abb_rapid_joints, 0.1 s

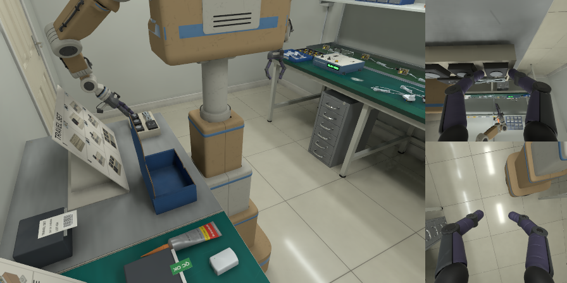R joints 28 24 39 46 -41 -104 -78, 295 -523 959, -33 12 -94, 25 97 4, 46, tips 0 -31 146, 0 31 146. L joints 39 46 -81 59 -45 25 -85, 315 293 901, -1 -62 -79, 100 0 -1, 44, tips 0 31 146, 0 -30 146. Torso joints 749. Base. Camera -838 402 1480, 75 -35 -56, -43 -90 -1
T_ROB_R: MoveAbsJ [27.9,23.7,38.9,45.8,-41.3,-103.9,-78.2], vmax, fine, tool0;
T_ROB_R: g_MoveTo 45.6;
T_ROB_R: Set_thumb [0.0,-31.4,146.4];
T_ROB_R: Set_index [0.0,30.9,146.3];
T_ROB_L: MoveAbsJ [39.5,45.7,-80.7,58.5,-44.5,24.7,-84.8], vmax, fine, tool0;
T_ROB_L: g_MoveTo 44.1;
T_ROB_L: Set_thumb [0.0,30.7,146.1];
T_ROB_L: Set_index [0.0,-30.0,146.3];
Set_torso [749.0];
Set_base [0.0,0.0,0.0];

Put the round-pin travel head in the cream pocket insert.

T_ROB_R: g_MoveTo 45.3;
T_ROB_R: Set_index [0.0,31.1,146.3];
T_ROB_L: MoveAbsJ [39.6,48.4,-79.3,63.6,-45.4,22.7,-83.1], vmax, fine, tool0;
T_ROB_L: g_MoveTo 45.1;
T_ROB_L: Set_thumb [0.0,31.1,146.0];
T_ROB_L: Set_index [0.0,-31.1,146.5];
Set_base [0.2,0.2,0.0];
